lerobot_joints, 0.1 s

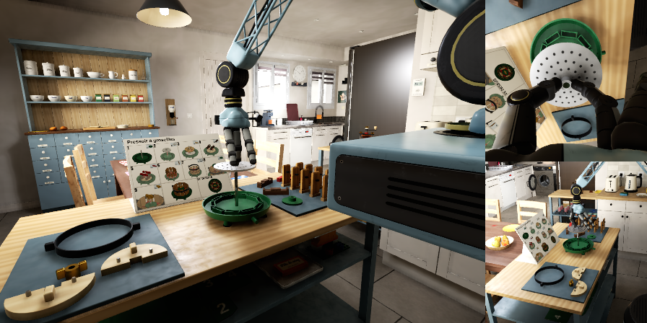R joints 15 37 20 106 -18 41 -142, 703 1 203, -1 0 -100, -92 39 1, 15, tips 0 -20 175, 30 126 155, 0 19 178, -30 126 156. Torso joints 610. Camera 8 475 360, 79 -58 -19, -59 -81 -2
{"j1.pos": 15.1, "j2.pos": 36.8, "j3.pos": 19.8, "j4.pos": 106.1, "j5.pos": -18.0, "j6.pos": 40.6, "j7.pos": -142.0, "grip.pos": 10, "thumb_x.pos": 0.0, "thumb_y.pos": -19.7, "thumb_z.pos": 174.8, "index_x.pos": 30.3, "index_y.pos": 126.4, "index_z.pos": 155.3, "middle_x.pos": 0.0, "middle_y.pos": 18.5, "middle_z.pos": 177.7, "ring_x.pos": -30.3, "ring_y.pos": 125.5, "ring_z.pos": 155.7, "t1.pos": 610.5}

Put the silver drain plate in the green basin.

{"j1.pos": 15.3, "j2.pos": 36.9, "j3.pos": 19.7, "j4.pos": 106.3, "j5.pos": -18.2, "j6.pos": 40.5, "j7.pos": -142.2, "grip.pos": 0, "thumb_x.pos": 0.0, "thumb_y.pos": 8.5, "thumb_z.pos": 160.3, "index_x.pos": 30.3, "index_y.pos": 126.3, "index_z.pos": 155.4, "middle_x.pos": 0.0, "middle_y.pos": -27.5, "middle_z.pos": 150.0, "ring_x.pos": -30.3, "ring_y.pos": 125.9, "ring_z.pos": 155.4, "t1.pos": 610.6}
